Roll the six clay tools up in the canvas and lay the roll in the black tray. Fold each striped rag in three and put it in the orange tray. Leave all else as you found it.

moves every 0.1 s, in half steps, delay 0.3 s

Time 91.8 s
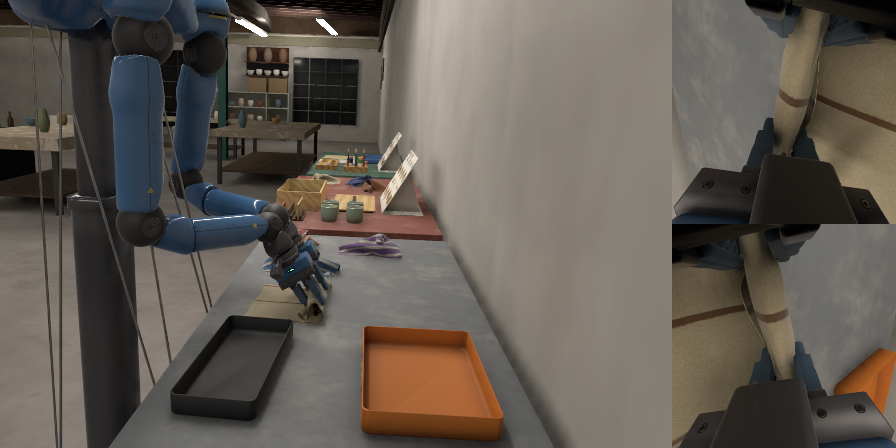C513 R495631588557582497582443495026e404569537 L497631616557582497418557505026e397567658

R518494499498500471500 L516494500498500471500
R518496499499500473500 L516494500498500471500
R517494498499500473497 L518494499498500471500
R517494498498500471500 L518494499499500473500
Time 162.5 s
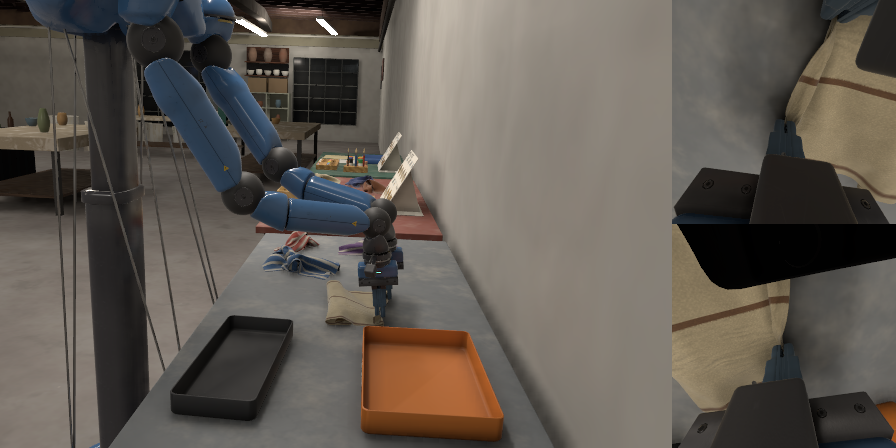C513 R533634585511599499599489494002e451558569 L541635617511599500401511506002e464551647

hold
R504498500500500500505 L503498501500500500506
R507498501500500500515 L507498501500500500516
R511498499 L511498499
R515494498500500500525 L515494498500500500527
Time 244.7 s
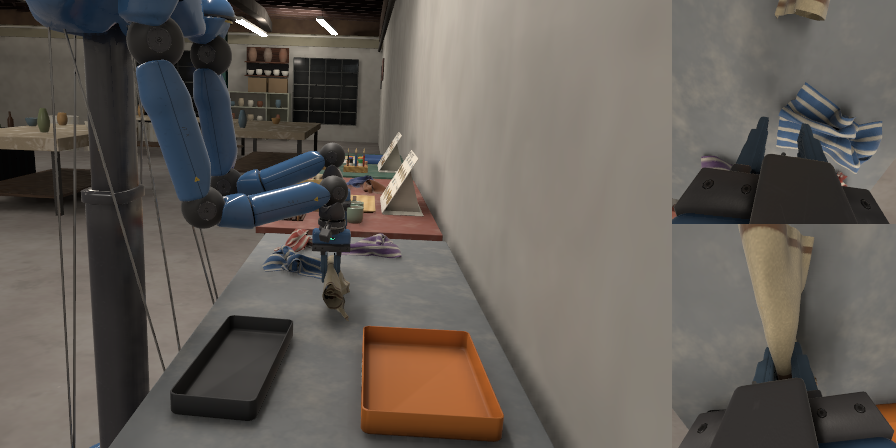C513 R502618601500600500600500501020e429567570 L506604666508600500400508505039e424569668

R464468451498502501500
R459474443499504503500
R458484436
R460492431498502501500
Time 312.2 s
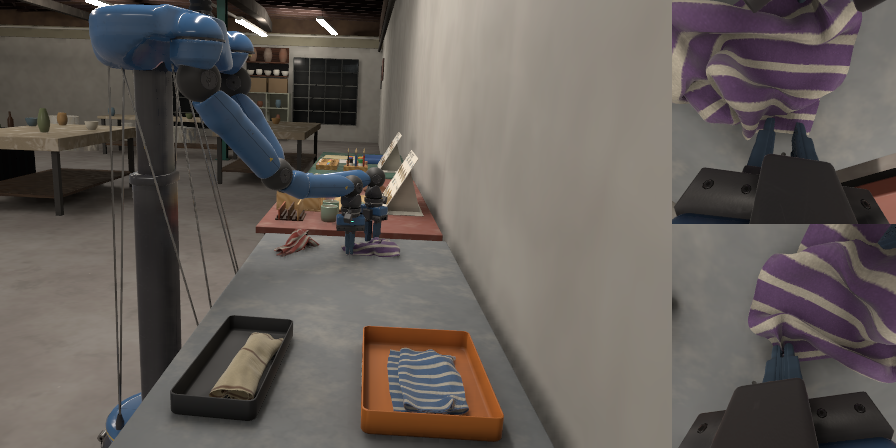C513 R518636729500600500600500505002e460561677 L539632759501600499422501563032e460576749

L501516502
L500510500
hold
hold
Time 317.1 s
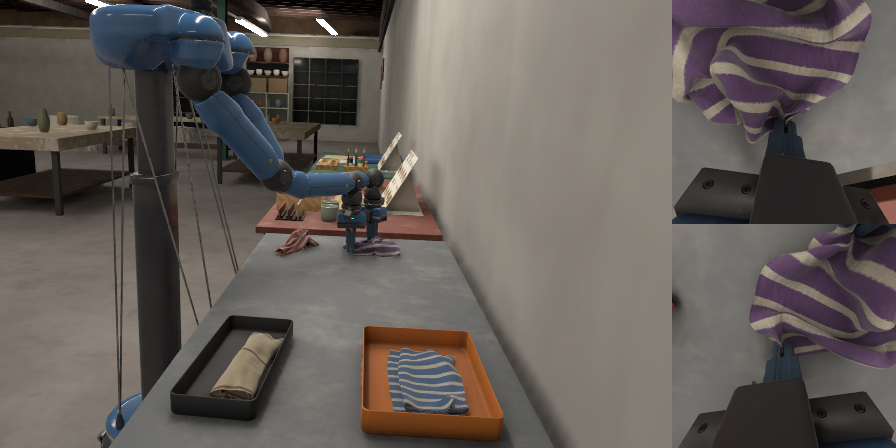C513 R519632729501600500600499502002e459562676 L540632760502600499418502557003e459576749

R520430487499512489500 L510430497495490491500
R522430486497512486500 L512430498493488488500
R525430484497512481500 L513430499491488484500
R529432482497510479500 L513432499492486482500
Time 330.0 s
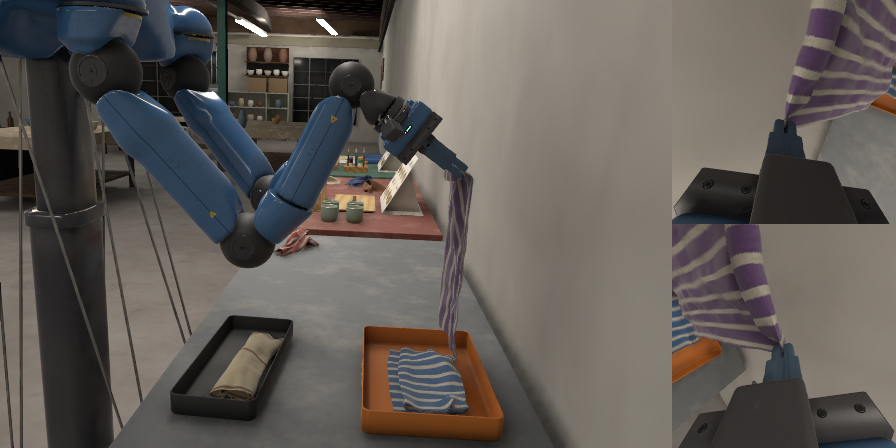C513 R555531487582557495557418496002e465565494 L558531539582557495443582503003e467559570

B500491500
hold
hold
hold
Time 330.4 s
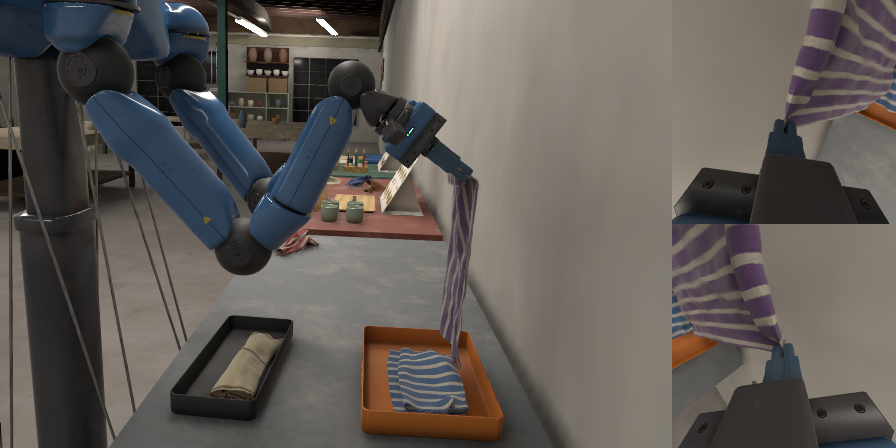C513 R555531479582557495557418496002e464565485 L558531530582557495443582504003e467559561

hold
hold
hold
hold
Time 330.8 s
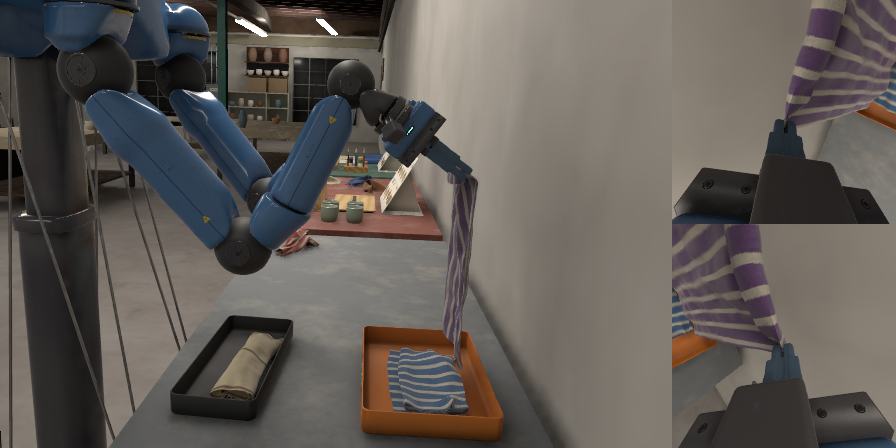C513 R555531479582557495557418496002e464565484 L558531531582557495443582503003e467559560

hold
hold
hold
hold
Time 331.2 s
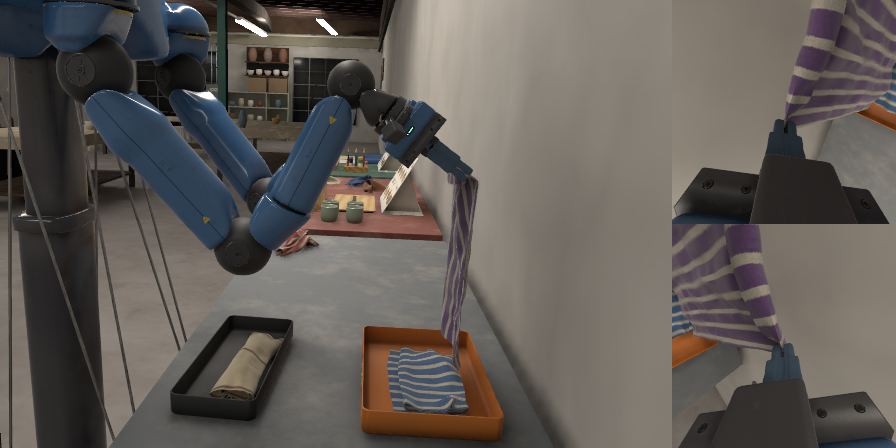C513 R555531479582557495557418496002e464565484 L558531530582557495443582503003e467559560

hold
hold
hold
hold
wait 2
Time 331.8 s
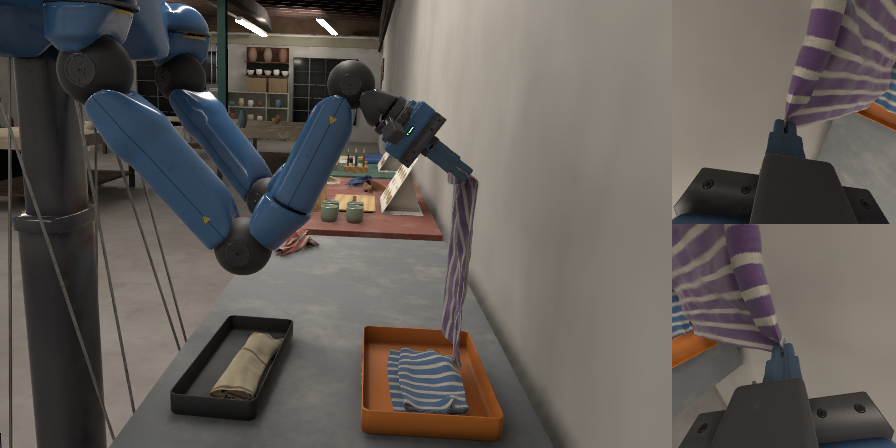C513 R555531479582557495557418496002e464565484 L558531530582557495443582503003e467559560

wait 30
R500500500 L500500500
R503504501 L503504501
R507510501 L505510502
R512516500501500502500 L511516503501500502500
R513522499499500503500 L514522504
R516526500499500503500 L515526503499498503500
R516528500499498503500 L516530505500498504500
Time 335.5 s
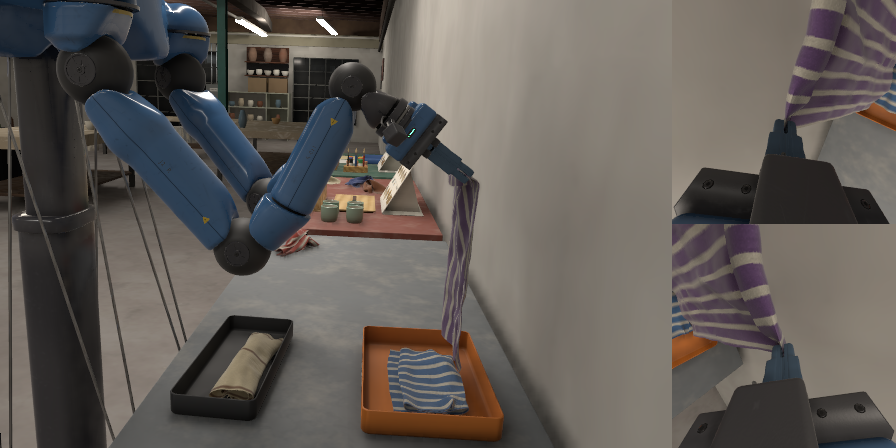C513 R556532479582557495557418496002e464566484 L559532530582557495443582503003e466560561

R518530499499498503500 L516528505
R516530500501500502500 L516530505499500503500
R508530502502500504500 L507532505500500504500
R496530502500500504500 L497530504500500504500
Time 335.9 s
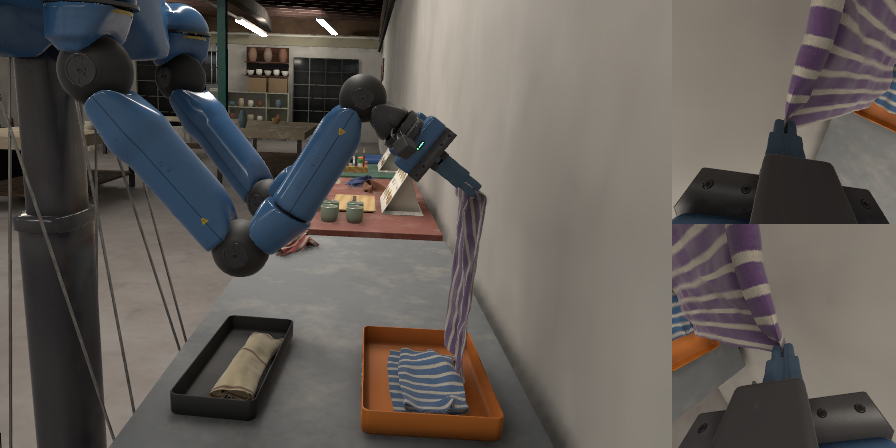C513 R559538479580560495559420497002e463566484 L562538531580560496441580503003e467560562

R485526502499500503500 L483526502
R473522501499500503500 L472522504501500502500
R469518501 L467518502501500502500
R467516502501500502500 L466518501500500504500
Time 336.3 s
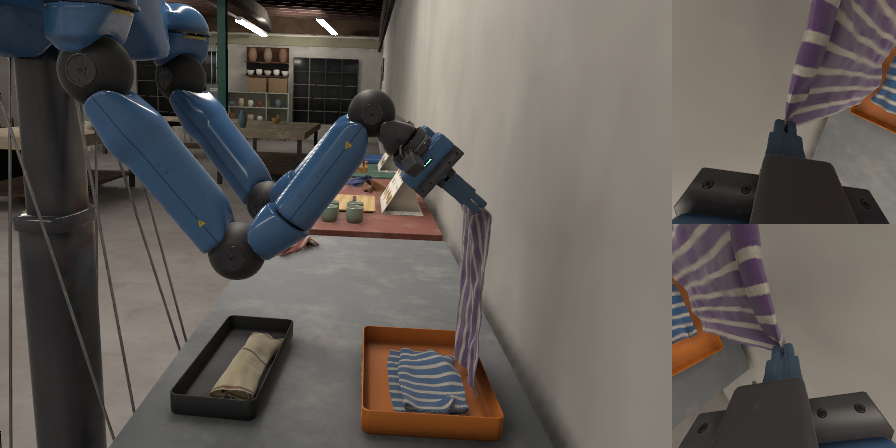C513 R561545479578562496562421497002e461568484 L564545532578562496438579503003e466562564

R469518501500500504500 L469518501
R470520500 L471518502
R471522502 L471522502499500503500
R471522502501500502500 L471522502500500504500
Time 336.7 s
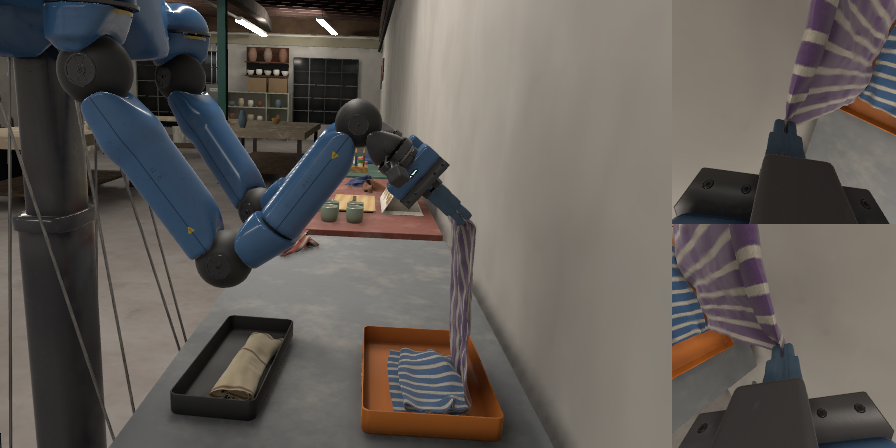C513 R555550479578563496563422497002e456572484 L558550533577563496437577503003e461566565

R471522502500500504500 L471524502
R473524501 L473524501501500502500
R473526501499498503500 L473526501500500504500
R473526501500500504500 L473524501
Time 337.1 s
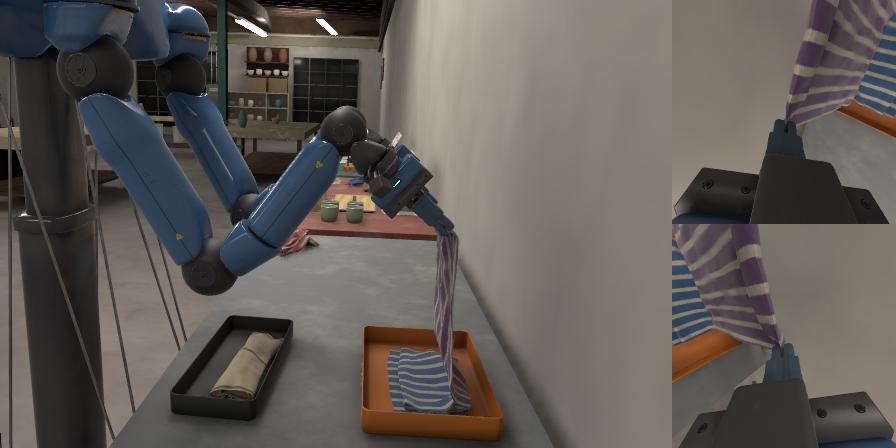C513 R549555480576565496565424496002e450575485 L551555533576565496435576503003e456570567

R473524501 L473524501500500504500
R474524503501500502500 L476524502
R476524502499498503500 L476524502501500502500
R478522501500500504500 L476522502501500502500
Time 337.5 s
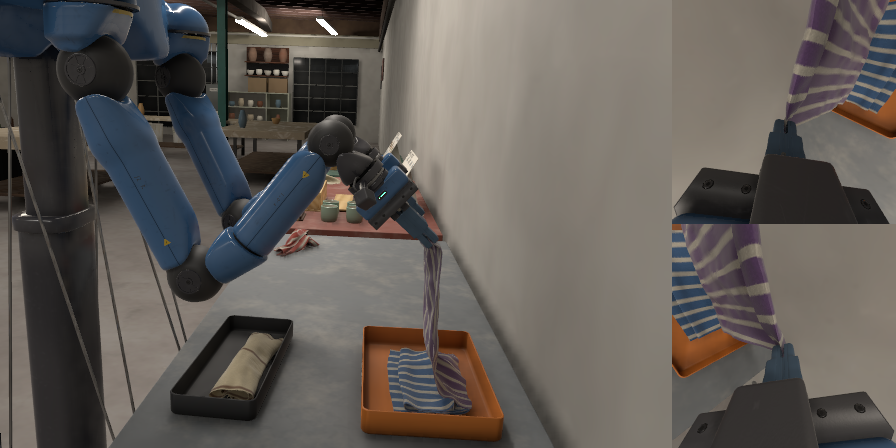C513 R543560480574567496567426497002e443578485 L545561533574567496433574503003e451574569

R479518500 L479518500499500503500
R482514501 L484516500
R487512501 L488512502501500502500
R492508502 L491508500
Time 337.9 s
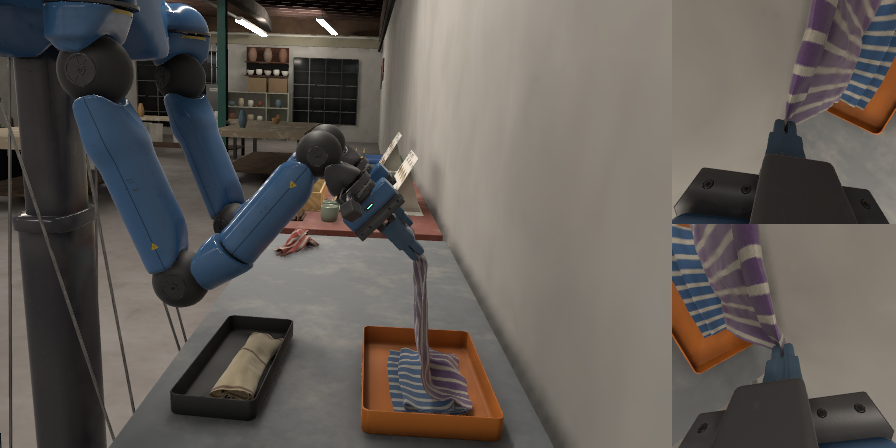C513 R537566480573569496569427497002e437581485 L540566534573568496432573504003e446577571

R496504500499500503500 L496504500
hold
hold
hold
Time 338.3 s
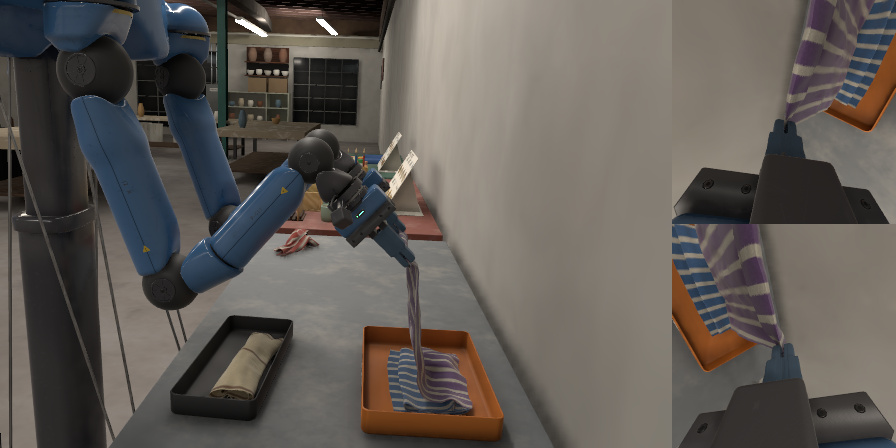C513 R534569480572569496569427496002e433582485 L537569534572569496431572504003e443578572

hold
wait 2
R505504502 L504504500499500503500
R512510500501500502500 L511508499
R520516498501500506500 L520514498500498504500
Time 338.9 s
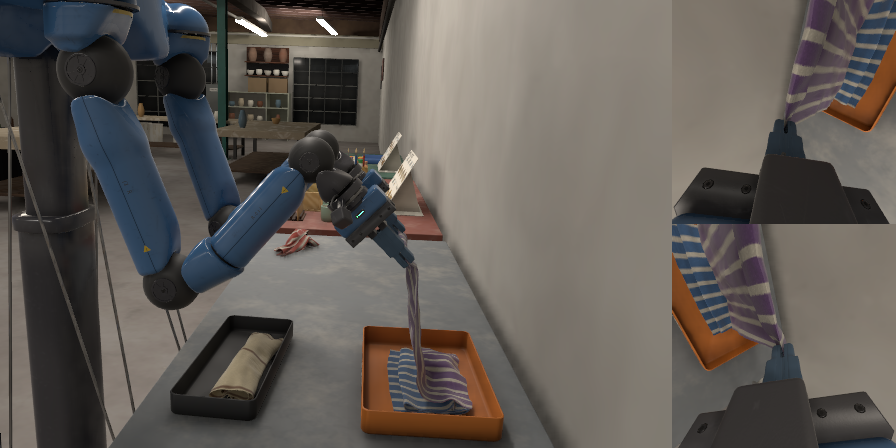C513 R534569480572570496570428496002e434582485 L537569534572569496431572504003e443578572

R524518498499500507500 L525520500499500507500
R527520499499500507500 L527522499500500509500
R527520499501500506500 L527520499502500508500
R527520499501500506500 L527520499501500506500
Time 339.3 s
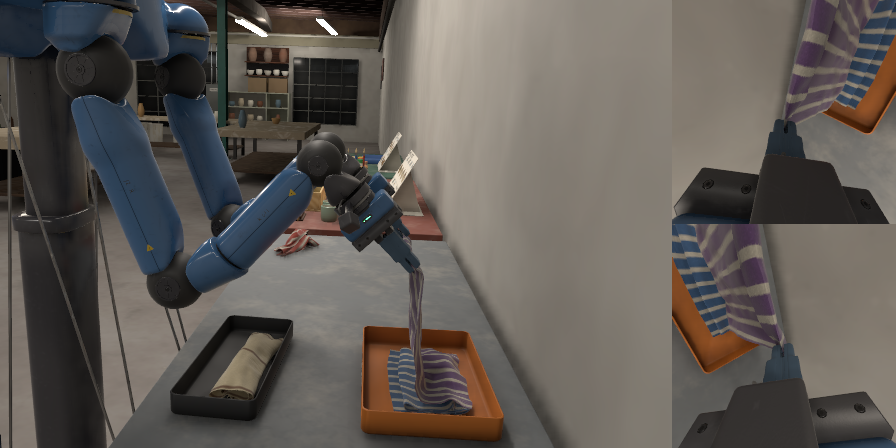C513 R537571480570572496572430496002e435582485 L540571533570571496429570503003e445577571

R524520498499500507500 L525520500499500507500
R524520498499498507500 L524520498499500507500
R525520500501498506500 L526520497499500507500
R525522500502500508500 L525522500499500507500
